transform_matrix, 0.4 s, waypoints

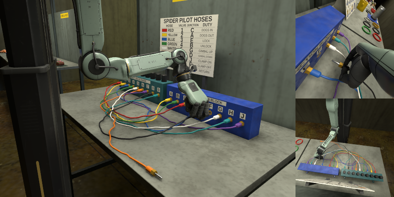R 484 -11 62, 3 18 -98, 33 -93 -16, 3, tips 23 41 129, 24 70 131, 8 54 76, -13 52 68. Base. Camera 69 -822 415, 24 93 -29, 97 -25 0
matrix: 0.943 0.331 0.031 0.484 0.320 -0.929 0.185 -0.011 0.090 -0.165 -0.982 0.062; gripper: 0.003; thumb: 0.023 0.041 0.129; index: 0.024 0.070 0.131; middle: 0.008 0.054 0.076; ring: -0.013 0.052 0.068
base: 0.000 0.000 0.000

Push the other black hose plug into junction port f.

matrix: 0.938 0.345 0.033 0.485 0.333 -0.922 0.196 -0.009 0.098 -0.173 -0.980 0.058; gripper: 0.000; thumb: 0.024 0.051 0.124; index: 0.026 0.060 0.126; ring: -0.013 0.051 0.068
